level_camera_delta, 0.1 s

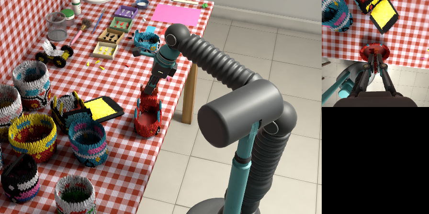R -3 1092 1305, -35 94 5, 11 -1 99, 6. Camera 1260, 2 67 74, 100 -3 0

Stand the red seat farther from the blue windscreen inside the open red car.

R499538500500499500501
